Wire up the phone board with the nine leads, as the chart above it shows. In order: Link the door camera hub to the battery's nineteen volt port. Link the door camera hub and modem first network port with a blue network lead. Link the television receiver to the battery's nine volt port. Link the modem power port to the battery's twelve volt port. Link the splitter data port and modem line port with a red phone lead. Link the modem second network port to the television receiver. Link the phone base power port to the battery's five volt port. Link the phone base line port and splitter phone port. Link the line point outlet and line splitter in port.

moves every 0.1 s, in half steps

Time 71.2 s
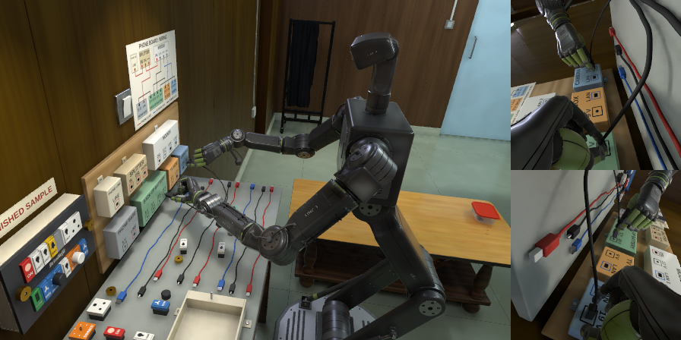C527 R441674605408535515484500401019t515524624i516571625m506544574r490540566l478539559e562656614 L437678538411538525484525404000t515464625i516444626m506456573r490460565l478461559e524655446

Lt501493498i502509498m500500497
Lt501492498i501507498m500500497r500500497
L497498497t501492498i500507498m500500497r500500497l500500498
L495496497t501491497i501509497m500500497l500500498
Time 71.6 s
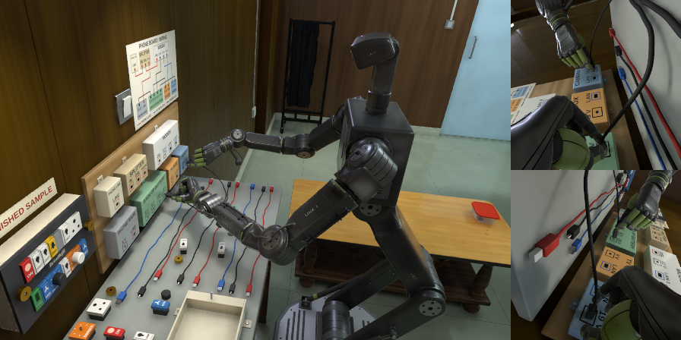C527 R442674605408535515484500401019t515524624i516571625m506544574r490540566l478539559e562656614 L437678538411538525484524404000t515462624i517447625m506456569r490460561l479461556e523655446

L493494498t501489496i501510496m500500497r500500497l500499498
L492496501i502511496m500500497r500499497l501499498
L492496501m500500497l501499498
L491496499m500500497r500499498l500499498
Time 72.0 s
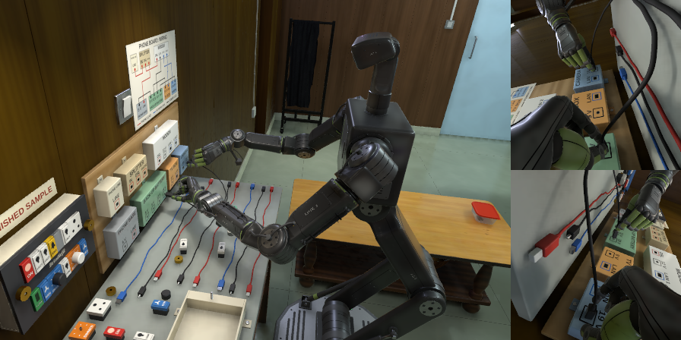C527 R442674605408535515484500401019t515524624i516571625m506544574r490540566l478539559e562656614 L437678539411538525484525404000t515462624i517447625m506456566r490459558l479459553e523655446

L491496499
Lm500499498r500499498l500499498
hold
hold
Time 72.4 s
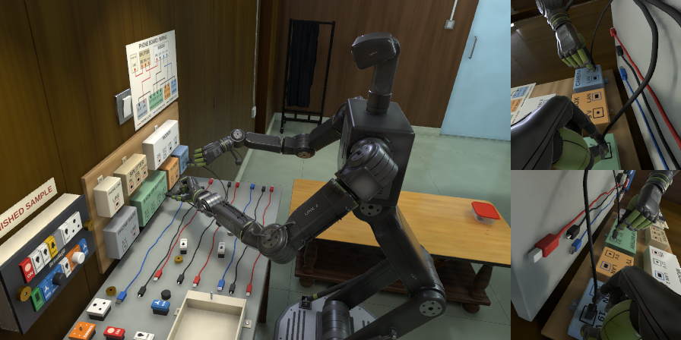C527 R442674605408535515484500401019t515524624i516571625m506544574r490540566l478539559e562656614 L437678539411538525484525404000t515462624i518448625m506455563r490459556l478458551e523655447

L491496499t501486495i501512495r500498499
L492494501
L487494500501498502500
L482494497
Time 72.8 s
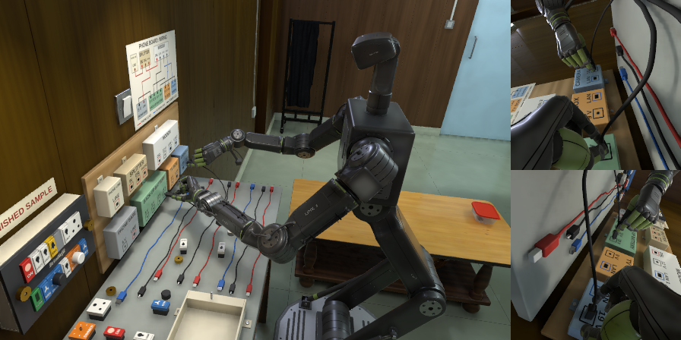C527 R442674605408535515484500401019t515524624i516571625m506544574r490540566l478539559e562656614 L437678540411538525484525404000t515462624i517448625m506455563r490457556l478458551e523655447

L479494494
L477494493i502512495
L473494494
L473498494
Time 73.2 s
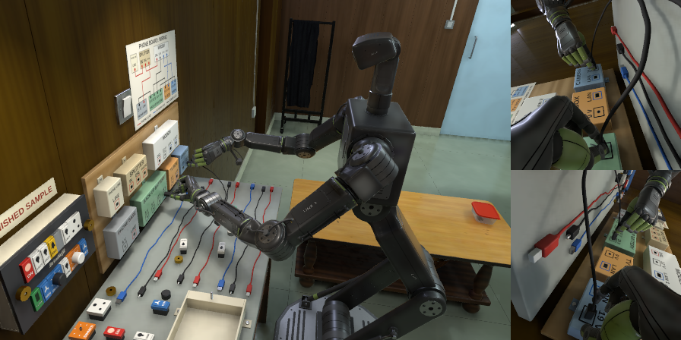C527 R442674605408535515484500401019t515524624i516571625m506544574r490540566l478539559e562656614 L435677540411538525483525405000t515461624i517448625m506455563r490457556l478458551e521652447

hold
hold
hold
L488498496
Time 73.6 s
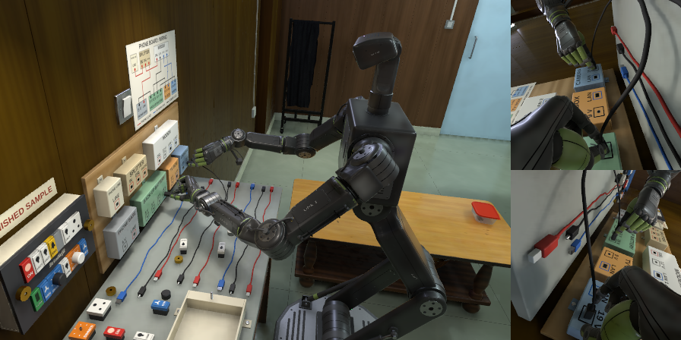C527 R442674605408535515484500401019t515524624i516571625m506544574r490540566l478539559e562656614 L435677540411538525483525405000t515461624i516447625m506455563r490457556l478458551e520651447

L497498499
L499500498t500493497i501506497m500500502r499501502l500501501
Lt500506500i500493500m500502504r500502506l501502505
Lt500514500i499484500m500501509r500501506l500501506
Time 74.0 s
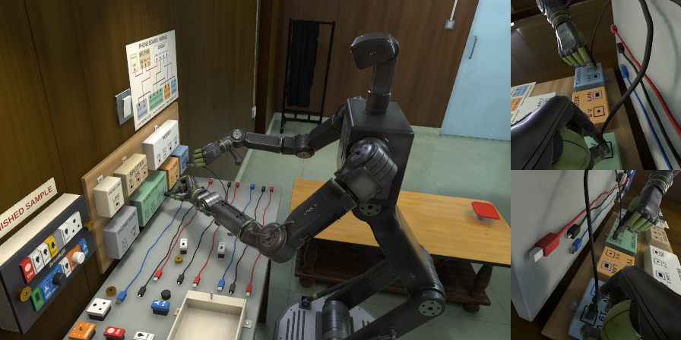C527 R441674605408535515484500401019t515524624i516571625m506544574r490540566l478539559e562656614 L435677540411538525484525404000t515463623i516444624m506457566r490459559l479460554e522655448

L499498498t500516501i499482501r500502508l501502507
Li498485501m500500505r500501505l500501504
Lt499504500i499495500m500500502r500501503
Lt500501500i499500500m500500502r500500501l500500501
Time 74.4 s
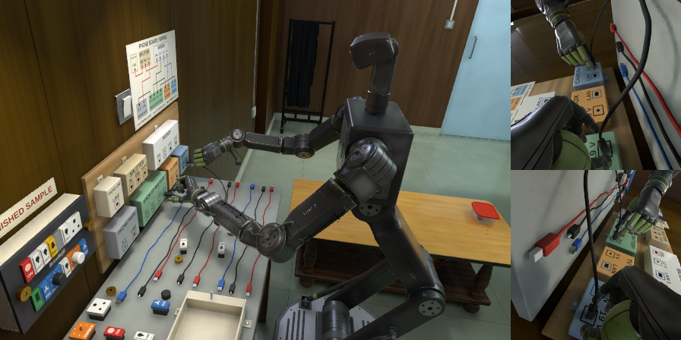C527 R441674605408535515484500401019t515524624i516571625m506544574r490540566l478539559e562656614 L435677540411538524484525404020t515477624i515428626m507457573r490460565l479461559e522655448

Li500502500
hold
hold
R505496496 L506496498
R509490497 L509492497
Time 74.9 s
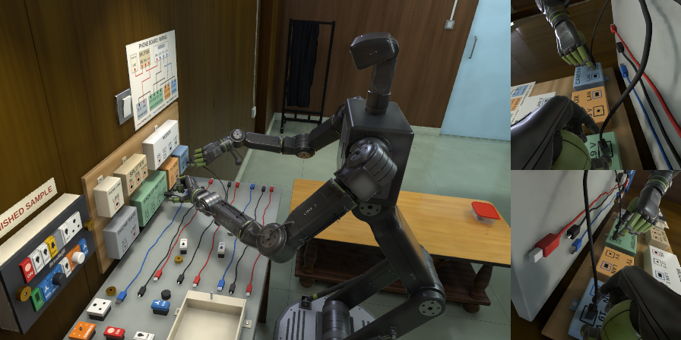C527 R442674605408535515484500401019t515524624i516571625m506544574r490540566l478539559e563656614 L435677540411538524484525404019t515477624i515429626m507457574r490460566l479461559e523655448

R518484496 L520484496
R528478495500502500500 L528476495e533534504
R538474494499506498500e535494530 L534472487499494498500e550546511
R544470492497510497500 L534474474501488496500e558550517
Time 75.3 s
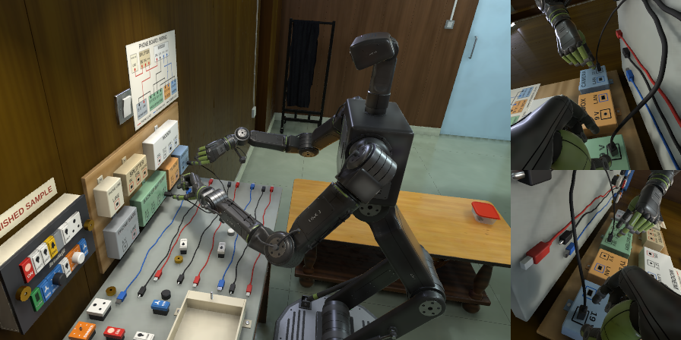C527 R447670604408536517482500402019t515524624i516571625m506544574r490540566l478539559e569656619 L440673538411538523486525404019t515477624i515429626m507457574r490460566l479461560e530662448

R547470491497518497500 L527478460500480494500
R547474484494524496500 L518486448501472489500
R544476479492530494500 L510490440500466487500e552536531
R535480473491534492500 L506494437500464487500e538522519
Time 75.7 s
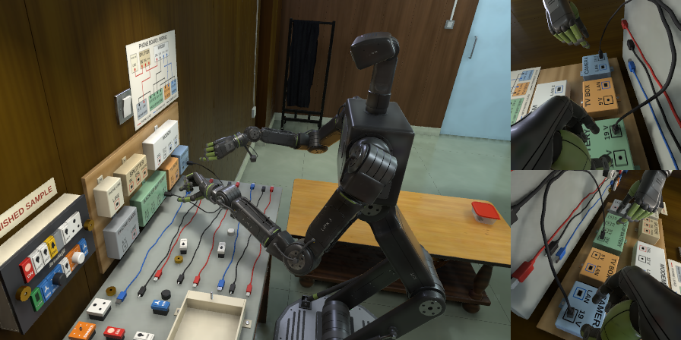C527 R457665602413540530466497406019t515524624i516571625m506544574r490540566l479539559e578656623 L444670528411545506506525403019t515477624i515429626m507457574r490460566l479461560e543672454

R521484468492536494500 L504494435500464487500e527514510
R510488461494538494500t500499500 L502494436502462487500e516508505
R501494451493538492500 L500498430502462487500e507504496
R492496444493538492500 L496500423500464487500i500502500e501500485
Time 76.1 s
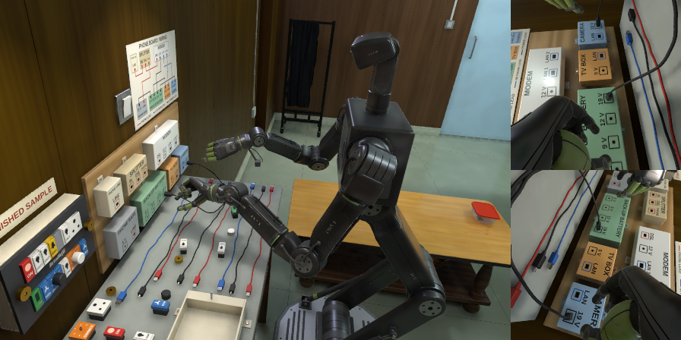C527 R460663594426546549442494418019t515523624i516571625m506544574r490540566l478539559e576668605 L445670513417554483535524409019t515477624i515429626m507457574r490460566l479461560e547674454

R489498441494536494500 L491506415500466487500t500495499i501506499m500500499r500500499l500500499e502500487
R490498438494536494500e460518397 L486508408500466487500t499500500i500501500m499500500r500500501l501500500e504500494
R490498438493536492500e456504413 L484512402500466487500t500496499i500504499r500500499e503500495
R489496441494536494500e455494427 L481514399500466487500t500501500i500499500m500500501r500500501l500500501
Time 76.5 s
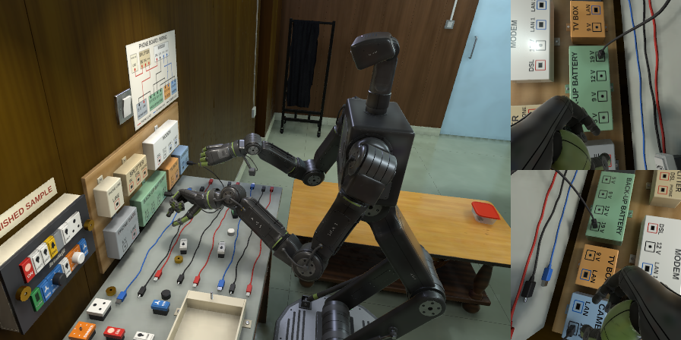C527 R458664582444554563423493437020t515523624i516571625m506544574r490540566l479539559e567673583 L442673492430561463558519421016t515475624i515432625m506457574r490460566l479461559e547674452

R489498442494536494500e453486434 L480516395500466487500t500496499i500504499m500500499r500500499l500500499
R489498442494536494500i499500500e453480440 L479516398500466487500t500502501i500498501m500499500r500500501l500500501
R487498443494536494500e450472445 L479516398500466487500t500497500i500503500r500500499l500500499
R489502447492534494500e450468451 L477514400500466487500t500501501i499499501m500500501r500500501l500500501
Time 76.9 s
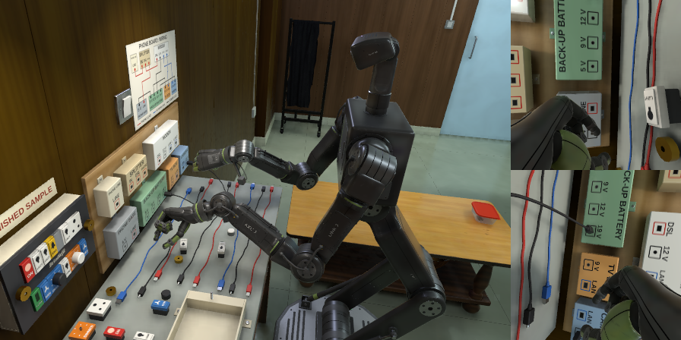C527 R456665571462559572410494457020t515523624i515571625m506544574r490540566l479539559e557669570 L439677472445567450576514436015t515474624i516433625m506456574r490460566l479461560e545672450

R491514461492534494500e456468464 L469514407500464487500
R496528480494534494500e461470479 L460516418500466487500
R499544503494534494500e470476497 L449516437499468490500
R502558518492530494500e475482515 L447518454499470490500
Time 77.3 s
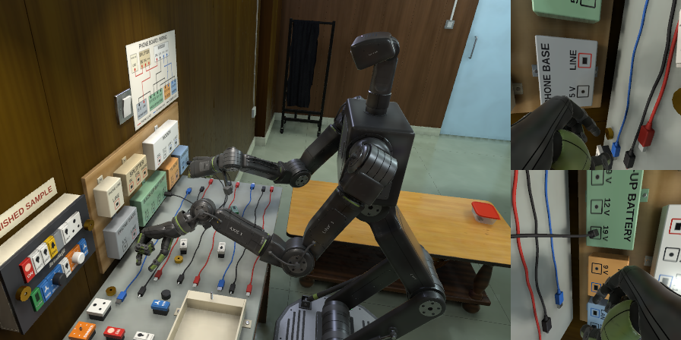C527 R455669564484564575402497482020t515523624i515571625m506544574r490540566l479539559e549663565 L432681452467571438590506458015t515474624i515433626m506457574r490460566l479461560e537667451

R503560527492524496500e482486527 L451518474499476492500e442458515
R504554524495518497500e484486528 L460518486500484494500e450458502
R505538515497510497500e490490520 L474514492499490498500e468472498
R504520507e494494513 L487510498
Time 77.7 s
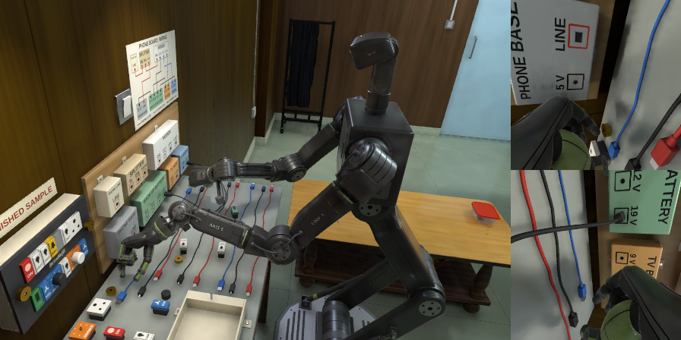C527 R456682569499567574400499499020t515523624i515571625m506544574r490540566l479539559e546660571 L422686446481573434596500473015t515474624i515433626m506457574r490460566l479461560e526660453

R503508503e496496506 L496504501
hold
hold
hold
hold
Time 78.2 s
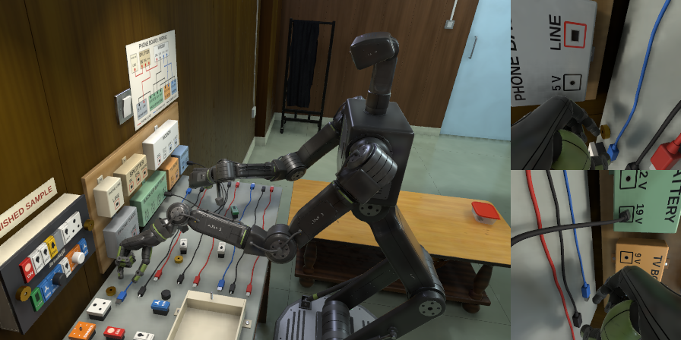C527 R456684569500568574400500499020t515523624i515571625m506544574r490540566l479539559e545660571 L421687446482573434596500473015t515474624i515433626m506457574r490460566l479461560e526659453

hold
R503498503 L504496505
hold
hold
hold
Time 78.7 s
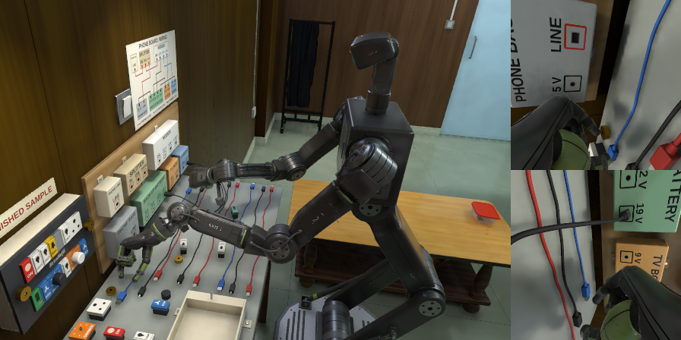C527 R456684569499568574400500499020t515523624i515571625m506544574r490540566l479539559e546660572 L421687446481572434596500473015t515474624i515433626m506457574r490460566l479461560e526659454

R481512506e481482506
R462524513e463464510
R458522514501502502500e462458506
R465514508e468464498 L501496502
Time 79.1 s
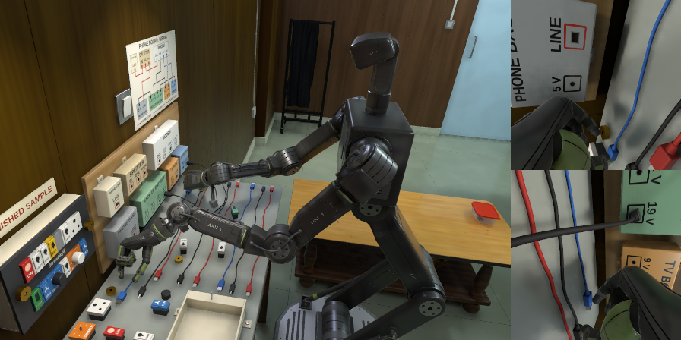C527 R449688571500567574400500500020t515523624i515571625m506544574r490540566l479539559e540654573 L421687446482572434596500473015t515474624i515433626m506457574r490460566l479461560e526659454

R472510505e473470494
R477510506e478474490
R485512505e484480490
R492512503e492486494
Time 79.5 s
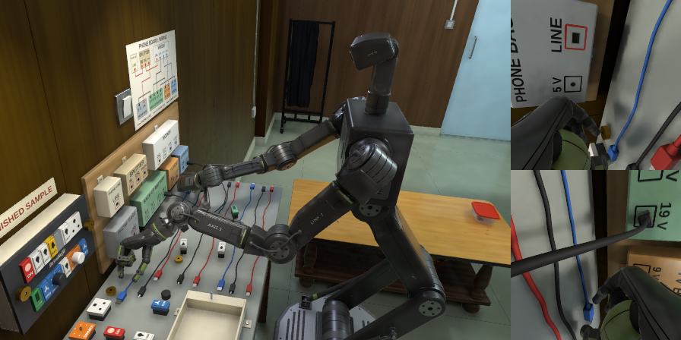C527 R444691572500567574400500500020t515523624i515571625m506544574r490540566l479539559e536649572 L421687446481573434596500473015t515474624i515433626m506457574r490460566l479461560e526659454

R500508500e496492499
R504500501i500499500e494494502
R510498499500510500500t501504499i501495499m500500499r500500499e491484491
R511496496500518500500t500503500i500497500m500500501r499500500e480472477
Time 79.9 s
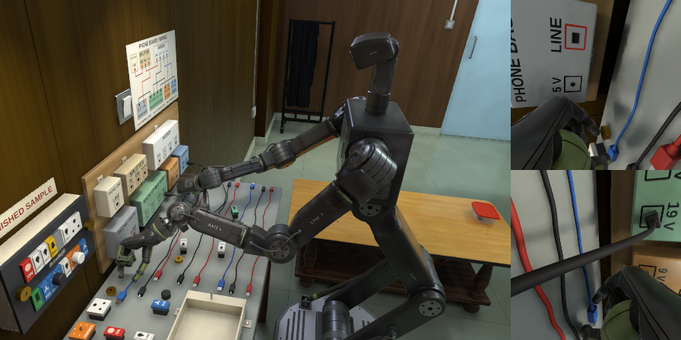C527 R444693572500567574400499501019t515523624i515571625m506544574r490540566l479539559e534647571 L421687446482573434596500473015t515474624i515433626m506457574r490460566l479461560e526659454

R503488495500522500500t500503500i500496500m501500500e474460460
R496478499500522500500t500506499i500493499m500500498r500500498l500500498e472452454
R501472508500514500500t500501500i500498499m500501500r501500500l501500500e481466487
R507474521i500502500m499500501r500500501e492488526
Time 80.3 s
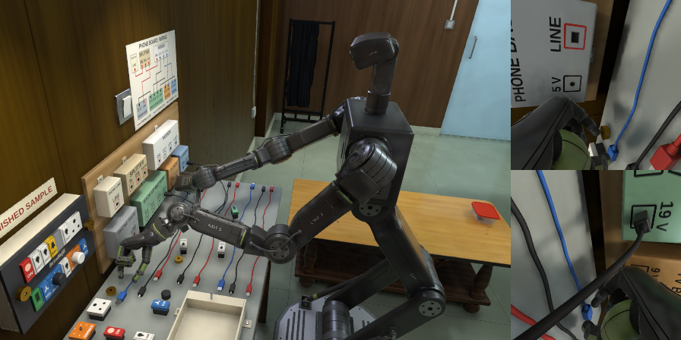C527 R444689571512567573401500517010t515529623i515564624m506544573r490540565l479539558e530639566 L421687446482573434596500473015t515474624i515433626m506457574r490460566l479461560e526659454

R511478528l500500501e497496541
R510480524t500498501m500500501e497492537
R507486515
hold
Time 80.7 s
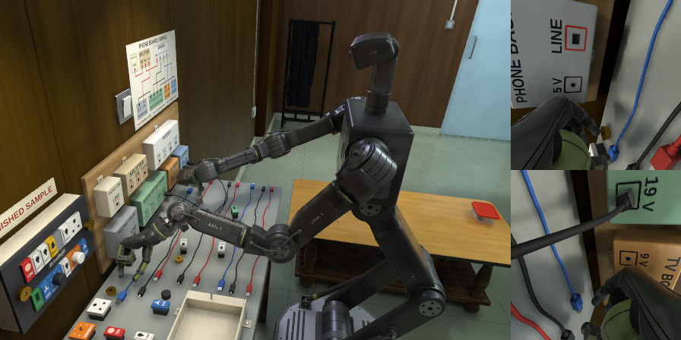C527 R445686576512567573401499517015t515526624i515567625m506544575r490540566l478539559e529639574 L421687446481572434596500473015t515474624i515433626m506457574r490460566l479461560e526659454

hold
hold
R497506497500496500500t500502500
R494514494498492501500t500507499i500496499m500500499r500500499l501500499
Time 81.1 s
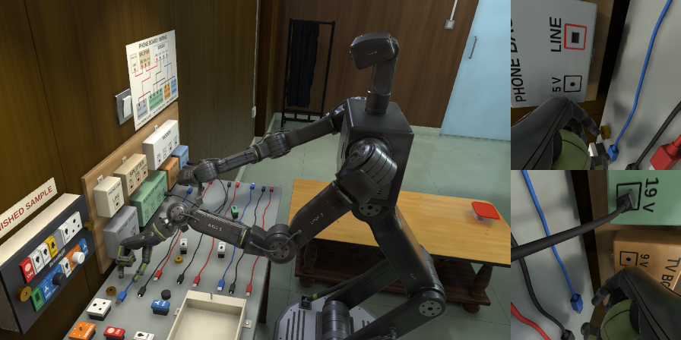C527 R445686575512567573401500516015t515526625i515568625m506544575r490540566l478539559e529639573 L421687446482573434596500473015t515474624i515433626m506457574r490460566l479461560e526659454

R494520494498492501500t500502500i500498500r501500500l501500500e496494489
R497522497500494500500t500505499i500496500r500500499e496492489
R497520499t500498500i500501501r500500501e497492486
R502518499m500500501
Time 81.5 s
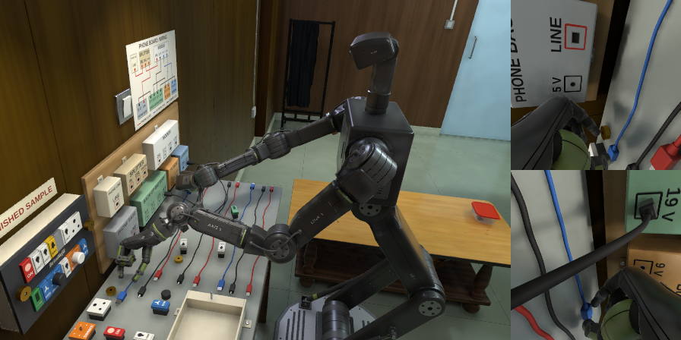C527 R443691574509567573401500512009t515531624i515565625m506544574r490540566l479539559e529638571 L421687446482572434596500473015t515474624i515433626m506457574r490460566l479461560e526659454

hold
hold
R503498503t500504500i500495500
Rr500500499
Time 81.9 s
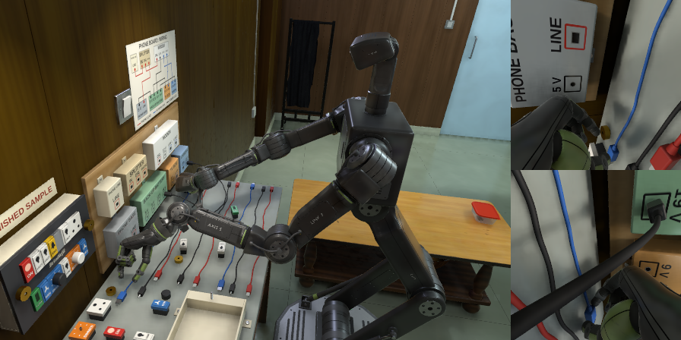C527 R443693574508568573401500512011t515529624i516565626m506544575r490540567l479539559e529638571 L421687446482573434596500473015t515474624i515433626m506457574r490460566l479461560e526659454

Rt500504500i500494500
Rt500504500i500494500
Rt500501500i500499499
Rt500504499i501494498m500500499
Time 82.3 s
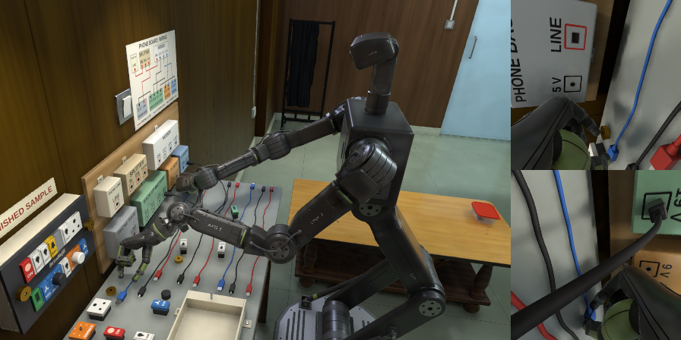C527 R443693574508568573401500512006t515532625i515561626m506544575r490540566l479539559e529638571 L421687446482573434596500473015t515474624i515433626m506457574r490460566l479461560e526659454

Rt501510497i502489496m500500497r500500497l500500498
Rt501514495i502486495
R503496501m500500497r500500497l501500497
R504490501t501514496i502486496m500500497r500500497
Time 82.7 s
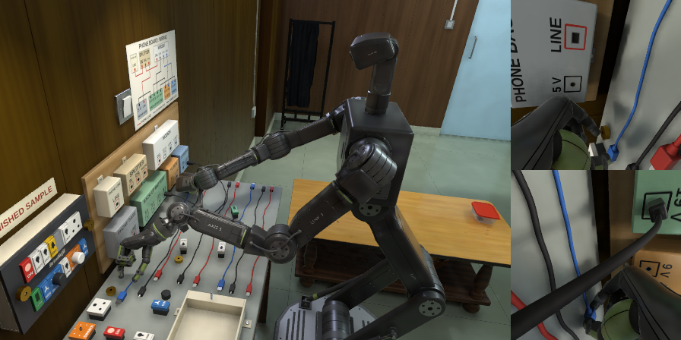C527 R443693574509568573401500512004t515533624i516559625m506544572r490540563l479539557e529638571 L421687446482573434596500473015t515474624i515433626m506457574r490460566l479461560e526659454

R505482503m500500497r500500497l501501498e498490513
R506478519m500500497r500500497l500500498e496484533
R506476538
R510478549m500500497r500501497l500500498
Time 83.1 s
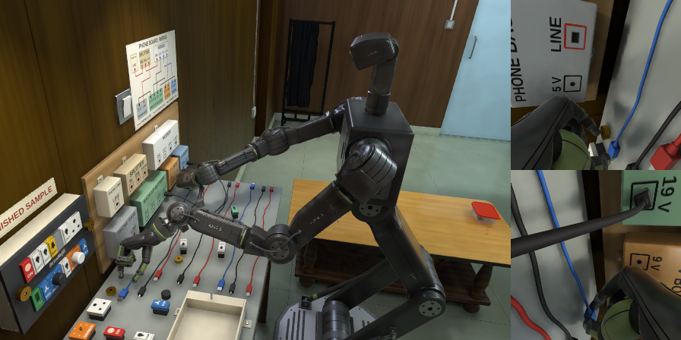C527 R444689578508568573401500511004t515533624i516559626m507544568r490540560l479540555e528636578 L421687446482573434596500473015t515474624i515433626m506457574r490460566l479461560e526659454

R511480545
R507486527
R503494509m500500497r500501498l500501498
hold
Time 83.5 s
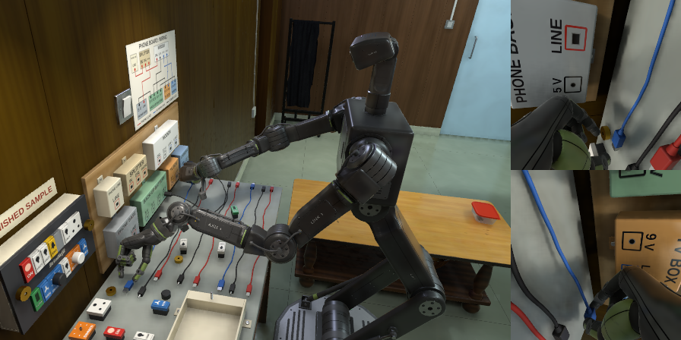C527 R445687584508568573401500512004t515533624i516559626m507544566r490541558l479540553e529636584 L421687446481572434596500473015t515474624i515433626m506457574r490460566l479461560e526659454

hold
Rm500501498r499501499l500501499 L504506505t500498500i500501500
L508516510
L508522510500502500500
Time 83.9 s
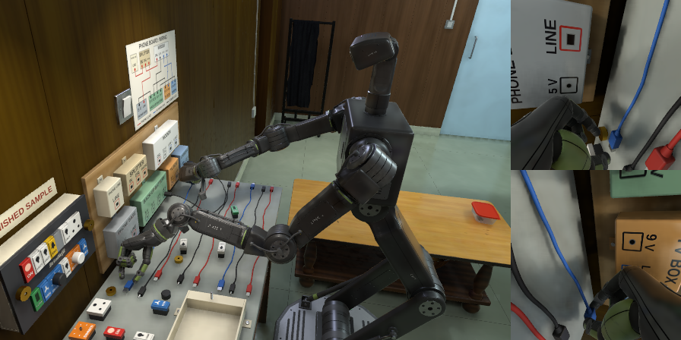C527 R445687584508568573401500512004t515533624i516559626m507545563r490542556l478542551e529636584 L422689447482572434596500473013t515473624i515433626m506457574r490460566l479461560e527660454

L506524506
L503520503
L503516501
L503506501
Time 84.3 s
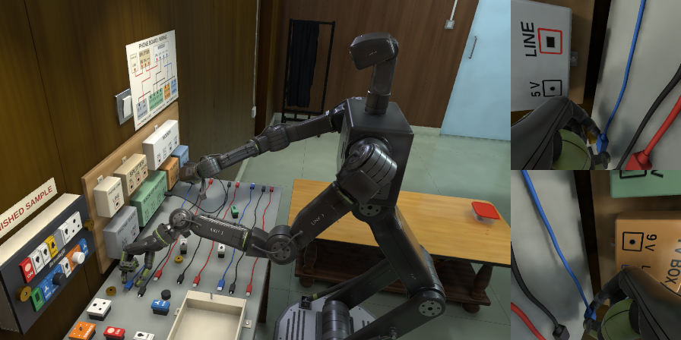C527 R445687584508568573401500512005t515533624i516559626m507545562r490542556l478542551e529636584 L422694448481573434596500473013t515473624i515433626m506457574r490460566l479461560e528661454

L503500501
hold
Lt500495500i501507500
hold
Lt500495500i501508499
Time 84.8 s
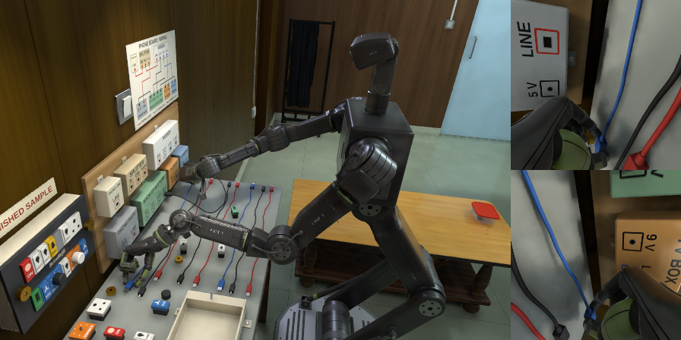C527 R445687584508568573401500512005t515533624i516559626m507545562r490542556l478542551e529636584 L422694448481573434596500473007t515469624i516438626m506457574r490460566l479461560e528661455

Lt500495500i501508499
Lt500497499i500505499r500500499l500500499
Lt501492497i501509497m500500498r500500498l500500498
Lt501486495i502514495m500500497r500500497l501500497
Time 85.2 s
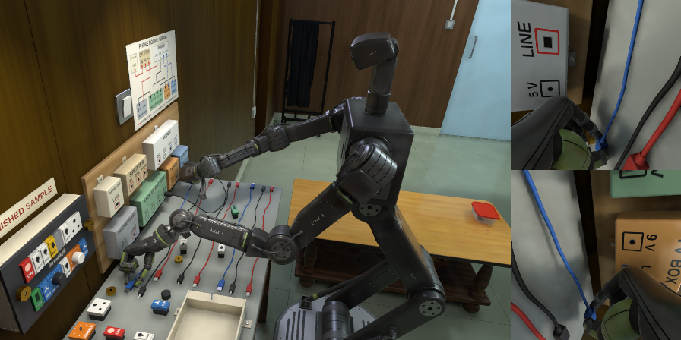C527 R445687584508568573401500512005t515533624i516559626m507545562r490542556l478542551e529636584 L422694448481573434596500473005t515469625i516441626m506457574r490460566l478461559e528661455

Rt502514495i502487495r500501500 Lt501485495i502514495m500500497r500500497
Lt501484495m500500497r500500497l501499497
L504490501m500500497r500500497
L505480503m500500497r500500497l501500498
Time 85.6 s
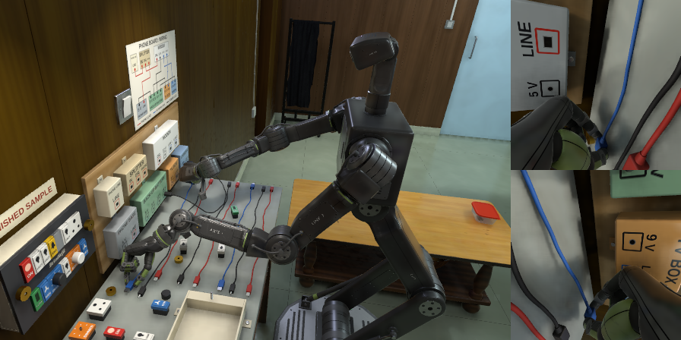C527 R445687584508568573401500512004t515533624i516559626m507545562r490543556l478542551e529636584 L422694448481573434596500473004t515468624i516442626m506456570r490460562l479460556e528661454

L509468503t502485496m500500497r500500497l500500498
L512464504
L509474503m500500497r500499497l500500498
hold
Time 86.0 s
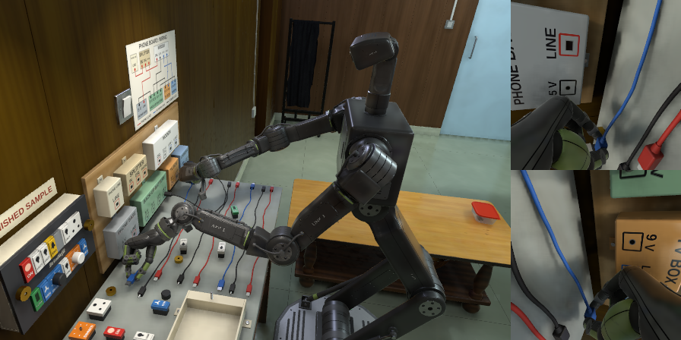C527 R445687584508568573401500512004t515533624i516559626m507545562r490543556l478542551e529636584 L424688448481573434596500473004t515468624i516441626m506456567r490460559l479460553e528661454

Lm500500497l500499498
hold
Lm500499498r499499499
Re504512492
Re510526486 Lm500499498l500499499
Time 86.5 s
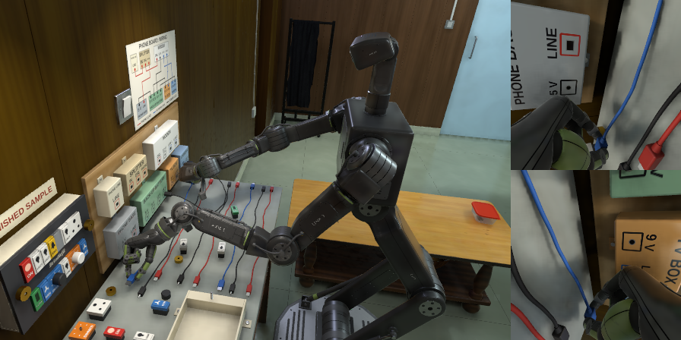C527 R445686584508568573401500512004t515533624i516559626m507545562r490543556l478542551e530637584 L424688448481573434596500473004t515468624i516441626m506455564r490458557l478459552e528661454

R504498499e515532480 Lr500499499
Re513530477
Re515530476
Re515530474
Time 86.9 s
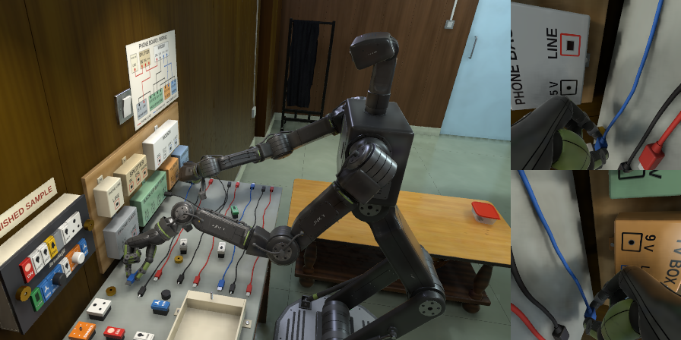C527 R445686584509568573401500512004t515533624i516559626m507545562r490543556l478542551e533644580 L424688448481573434596500473004t515468624i516441626m506455562r490458556l478458551e528661454

Re514526472
Re513524468
Re512520466
Re511518465
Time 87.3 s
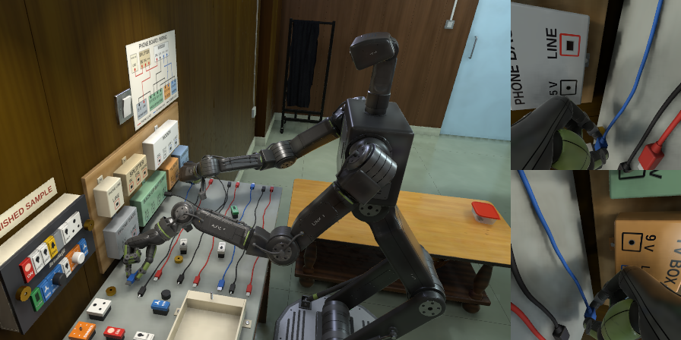C527 R445687584509568573401500512004t515533624i516559626m507545562r490543556l478542551e536649574 L424688448481573434596500473004t515468624i516441626m506455562r490458556l478458551e528661454

Re511516463
Re508512468
hold
hold
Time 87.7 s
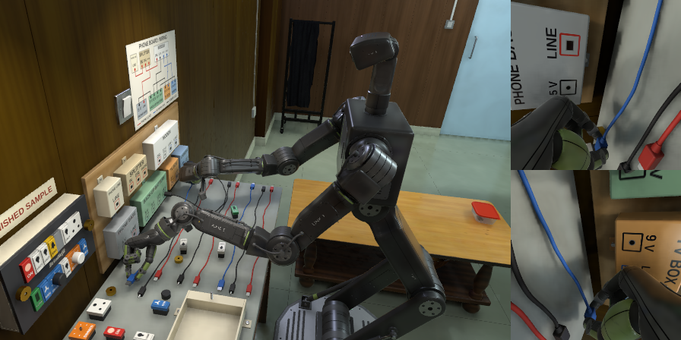C527 R445687584509567573401500512004t515533624i516559626m507545562r490543556l478542551e538652568 L424688448481573434596500473004t515468624i516441626m506455562r490458556l478458551e528661454

hold
R503488503 L503484501
R503474503 L503468503
R506456504498498501500e494490525 L506448504
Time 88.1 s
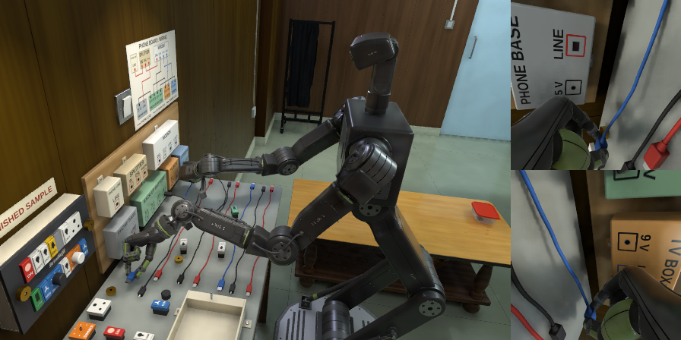C527 R445684584508567573401500512004t515533624i516559626m507545562r490543556l478542551e538652569 L424685448481573434596500473004t515468624i516441626m506455562r490458556l478458551e528661454

R509444508498496501500e491488543 L508434510500504500500
R513440513500490500500e500496544 L511426522500510500500
R518446515500484500500e512508542 L515432533499516498500
R523458518497474499500 L521444544500526500500
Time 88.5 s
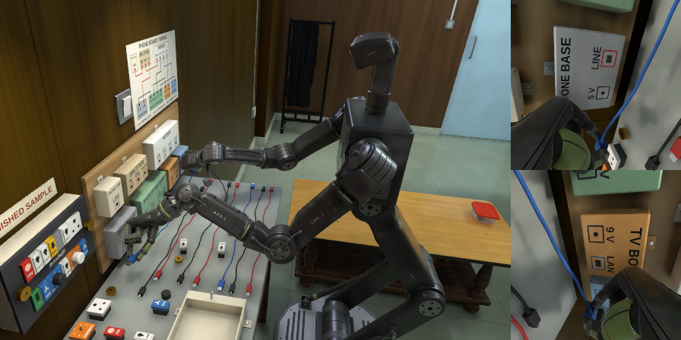C527 R446674585504568574400500506004t515533624i516559626m507545562r490543556l478542551e539652578 L425673452478573435595500468004t515468624i516441626m506455562r490458556l478458551e526659453

R524468522498468501500 L524460553500532500500t503485495r500499500
R527476525500464500500e536520570 L526470559500534500500
R529478524500464500500e537512574 L525470561500536500500
R524482522500464500500 L524470566500538500500
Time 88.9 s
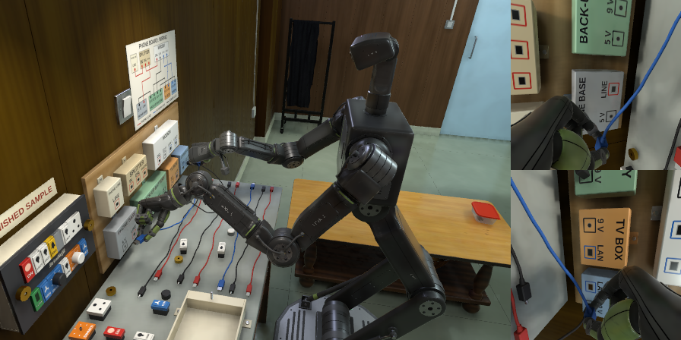C527 R451667590484568572402499478004t515533624i516559626m507545562r490543556l478542551e547657593 L429664465461573443583500444004t516467624i516441626m506455562r490457556l478458551e528661452

R520484516498464501500t503514496 L523468570502536499500
R514488510498464501500 L526466578501534497500
R508490506500464500500 L526462586499534498500
R503492501500464500500 L526460590500536500500
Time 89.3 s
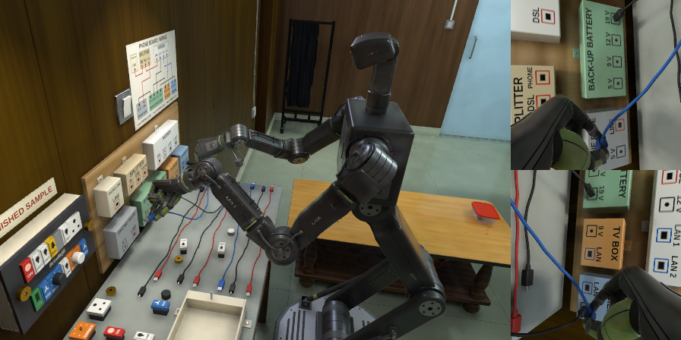C527 R454664592465568565412499453004t516533624i516559625m507545562r490543556l478542551e554657604 L434657482448573456565500424004t516467624i516441626m506455562r490457556l478458551e527660453

R499492498498466501500 L525458595502536499500e477478506
R499494498498466501500 L527458594502534499500e473474509
R497494499500464500500 L526456592502532499500e470468510
R497494497500464500500 L525456595502534499500e466464511
